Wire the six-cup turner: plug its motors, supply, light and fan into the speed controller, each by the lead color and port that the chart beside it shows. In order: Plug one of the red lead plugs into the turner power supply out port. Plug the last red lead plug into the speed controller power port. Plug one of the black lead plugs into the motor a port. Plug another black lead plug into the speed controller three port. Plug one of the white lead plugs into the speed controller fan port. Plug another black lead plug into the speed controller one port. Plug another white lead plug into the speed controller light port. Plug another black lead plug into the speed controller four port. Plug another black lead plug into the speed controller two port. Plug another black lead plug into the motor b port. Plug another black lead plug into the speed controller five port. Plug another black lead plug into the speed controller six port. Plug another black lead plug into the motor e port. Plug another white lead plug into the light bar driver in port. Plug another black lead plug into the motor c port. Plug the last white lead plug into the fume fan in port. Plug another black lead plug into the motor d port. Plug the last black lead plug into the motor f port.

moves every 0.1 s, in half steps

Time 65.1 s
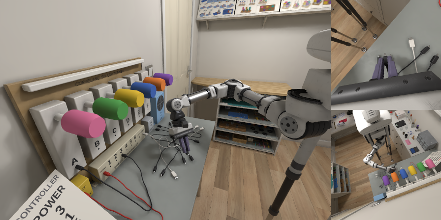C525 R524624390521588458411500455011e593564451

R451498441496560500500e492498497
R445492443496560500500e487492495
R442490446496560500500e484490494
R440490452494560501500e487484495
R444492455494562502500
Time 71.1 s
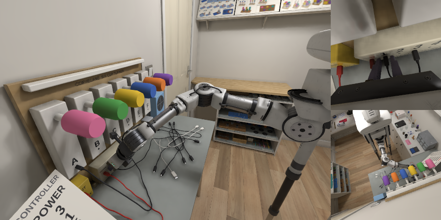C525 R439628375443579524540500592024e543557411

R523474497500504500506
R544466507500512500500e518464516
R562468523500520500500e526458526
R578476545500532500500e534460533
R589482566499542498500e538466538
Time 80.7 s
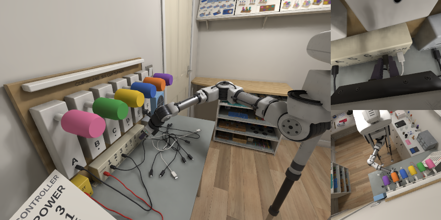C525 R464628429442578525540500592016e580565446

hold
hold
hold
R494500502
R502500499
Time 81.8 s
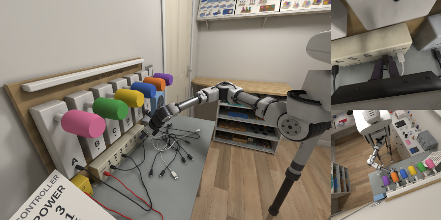C525 R464628429441577525540500592016e581566446

hold
hold
hold
hold
hold
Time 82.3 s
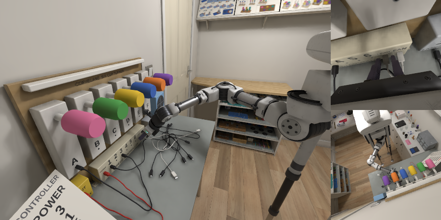C525 R464628429441577525540500592029e581566446

R509488496
R519474490500498500500
R528464479500488500500e529474512
R530462470500474500497e536470513
R530472459499460498500e540474513
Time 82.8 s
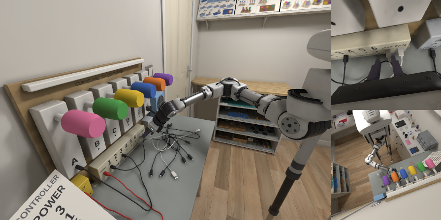C525 R470620424438577518528500596029e586561449

R527484451499450498500e540488513
R523492447499444498500e535494511
R521498443499440498500e525502509
R521502441499440498500e518512507
R517502443500442500500e511520506
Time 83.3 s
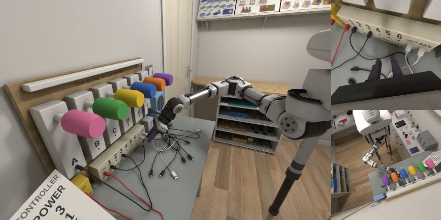C525 R476619410439578485476500597026e595560451

R515504444500442500500
R513502444499440498500
R511502445499440498500
R508504447502440499500
R508508449502440499500e464542487
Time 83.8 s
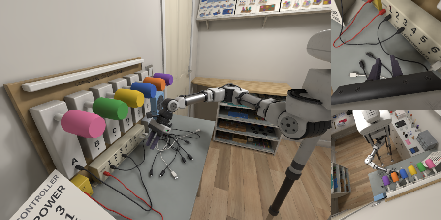C525 R479620395456578456430500571026e591571451

R510512448502440499500e458536483
R513520449500442500500e455532480
R513526453500444500500
R510526463502454499500
R508522473502464499500
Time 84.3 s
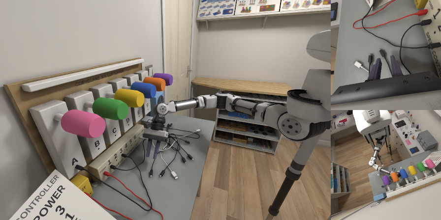C525 R482625384481579441405500531026e580579446

R504514485500480500500
hold
hold
hold
R500510496500490500500
R501520487500480500500
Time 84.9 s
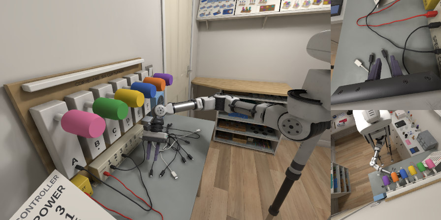C525 R483627382486579440403500523026e577582444

R499528478500474500500
R501532476502474499500e466510477
R501532476502480499500e472506481
R499528478500488500500
R499522483
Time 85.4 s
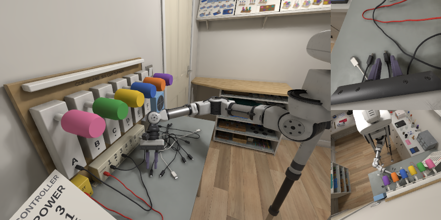C525 R483635376498579438400500504026e570585439

R500516489
R499510494
hold
hold
R500500500500500500474
hold
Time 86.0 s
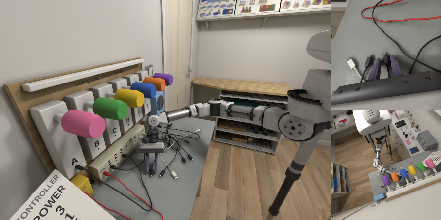C525 R482637375498579438400500503026e569587438

hold
hold
hold
hold
hold
hold
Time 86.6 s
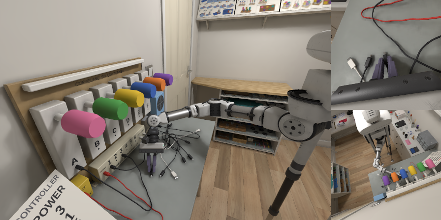C525 R482637375498579438400500503012e569587438

R502484504
R502466510500504500500
R502452514500514500500e519470518
R504446514500526500500
R507448512500540500500
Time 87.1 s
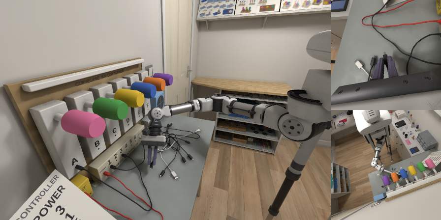C525 R483627377490579440401500517012e573582441

R509456511500550500500
R508466514500556500500e560464533
R507472517498558501500e556456528
R499474524498558501500e547446523
R489476531500558500500
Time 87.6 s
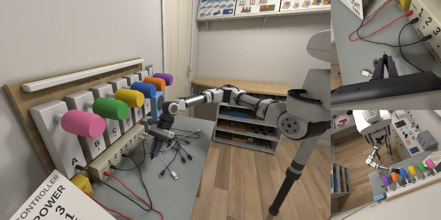C525 R485619381463579450419500559012e587571449

R475474539500558500500
R468478542500558500500
R463482542500558500500e494438492
R463486542500560500500e486440487
R465494541500560500500e480452484
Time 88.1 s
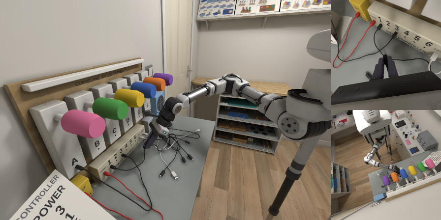C525 R476614393442579479466500594012e588556448

R469504539500560500500e473470483
R469514535500560500500e466484482
R472520532500560500500e459498481
R471524528498558501500e454506478
R470526526500556500500e444508472
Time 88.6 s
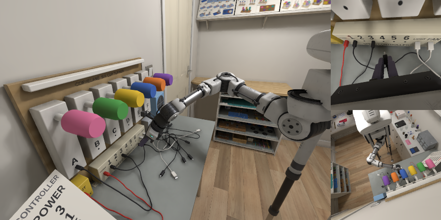C525 R468619402439579511518501598012e579552443

R472524521500548500500
R480518513500536500500
R489510509500520500500
R497502503500508500500
hold
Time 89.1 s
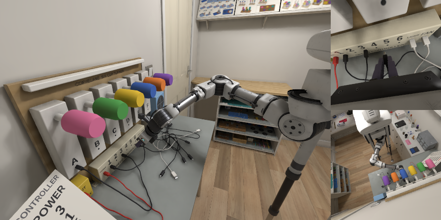C525 R464622404444579524540500592012e570555439

hold
R492504491
R482510484
R475516478499500498500
R472520481
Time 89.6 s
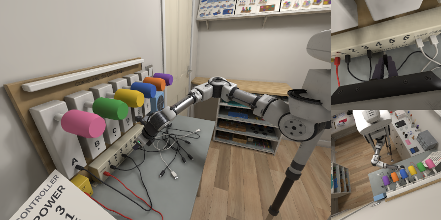C525 R461623402444579524540500592012e566557437

R473520488499500498500e472510480
R477520497
R482514503
R483508505
R483502507
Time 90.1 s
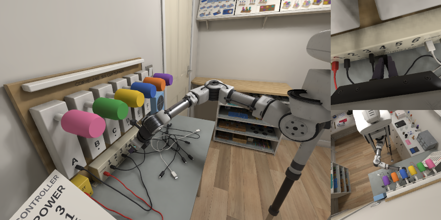C525 R454628401445580524540500592012e561560433

R483500507
R483500507
R480500509
R480500509
R480500509
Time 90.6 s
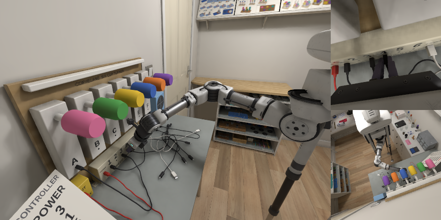C525 R452628402446581523540500592012e560561432

R485500506
hold
hold
R494500502
R502500499e503494503
R504500498
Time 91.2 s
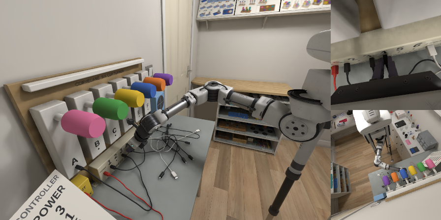C525 R452628402445580524540500592012e560560432

hold
hold
R500500500500500500513
hold
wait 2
R500500500
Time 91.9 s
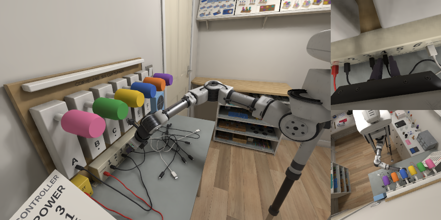C525 R452628402444580524540500592018e560560432

hold
hold
hold
R509488496
R520476496
R538466508500502500500
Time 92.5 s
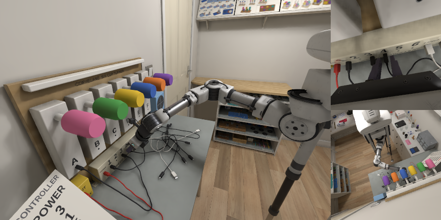C525 R454625401444580524540500592025e562559433

R552468525500504500503e546470530
R564478549500506500500e560470538
R569488569500506500500e570478542
R566494587500508500500e577486543
R560498594500508500500e577490539
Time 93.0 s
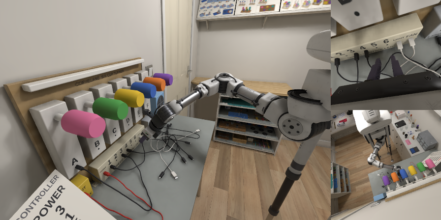C525 R470620416445579527545500590028e578553443

R553500599500508500500e575492533
R548500601500508500500e571498528
R542502604500508500500e564500523
R539506605500508500500e558504519
R537514602502508499500e553510517
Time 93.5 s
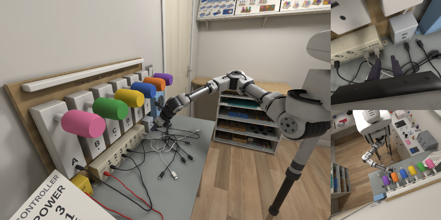C525 R482621442447579531551500586028e596552450

R536522594500508500500e548514514
R531528574500508500500e535516511
R523526553e525512507
R512516528
hold
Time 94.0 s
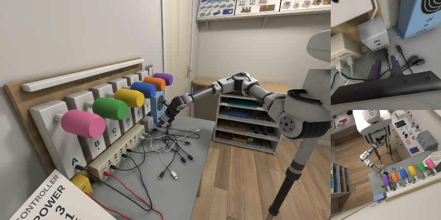C525 R489626459449579533555500584028e605555453

hold
R500500500500502500500
hold
hold
R493512505500498500497
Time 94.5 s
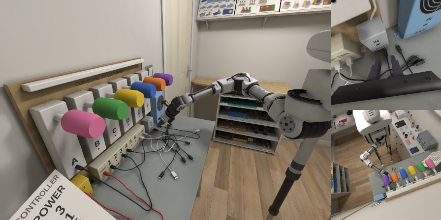C525 R489626460449579534555500583028e605555453

R485524511500498500497
R480534513
R476536515501498502500
R480532513
R483526512
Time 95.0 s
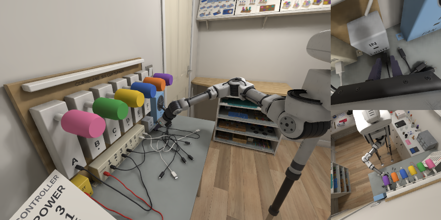C525 R484635463448579533554501584025e600562453

R486520508
R491514504e490502498
R497506503e490496498
R498500501e493498499
Re500500500
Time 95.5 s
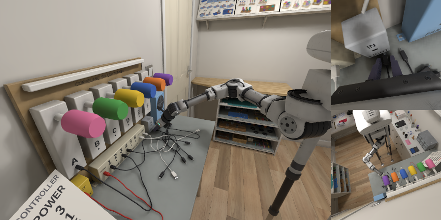C525 R482637464448579533554501584025e598563453

R500500500500500500475
hold
hold
hold
hold
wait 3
